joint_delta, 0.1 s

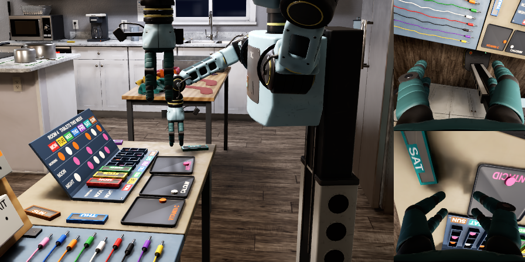R joints 90 97 -115 113 -100 67 105, 336 -454 64, 0 0 -100, -5 100 0, 48, tips 19 -32 131, 19 32 131, -19 32 131, -19 -32 131. L joints 3 125 20 115 -49 93 -58, 358 311 400, 0 0 -100, 0 -100 0, 112, tips 19 66 131, 19 -66 131, -19 -66 131, -19 66 131. Torso joints 732. Base. Camera 318 1277 572, -3 -96 -26, -100 4 -1

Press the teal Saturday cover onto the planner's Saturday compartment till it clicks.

R478594504486505480361500t500501500i500500500m500500500r500500500 B500500500
